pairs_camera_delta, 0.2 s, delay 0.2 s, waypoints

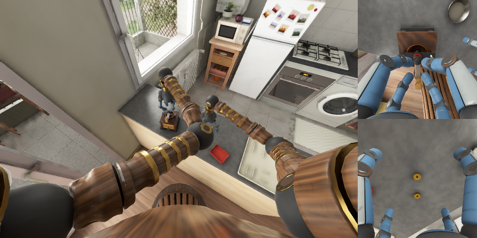R 212 47 1025, 0 56 83, 53 -70 48, 195, tips 0 -107 180, 108 0 179, 0 108 179, -108 0 179. L -76 -91 936, 0 57 82, 84 -45 31, 33, tips 0 26 179, 27 0 179, 0 -27 179, -27 0 179. Base. Camera 1864, 0 -56 -83

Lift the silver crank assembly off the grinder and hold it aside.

R: position x=+0 y=+0 z=+0 grip=-30 thumb thumb_x=+0 thumb_y=+14 thumb_z=-1 index index_x=-19 index_y=+0 index_z=+0 middle middle_x=+0 middle_y=-18 middle_z=+0 ring ring_x=+20 ring_y=+0 ring_z=+0 | L: position x=+1 y=+21 z=+30 rotation rx=+0.2 ry=+0.2 rz=-0.1 grip=+1 thumb thumb_x=+0 thumb_y=+0 thumb_z=+0 index index_x=+0 index_y=+0 index_z=+0 middle middle_x=+0 middle_y=+0 middle_z=+0 ring ring_x=-1 ring_y=+0 ring_z=+0 | base forward=+0 left=+0 turn_left=+0.0
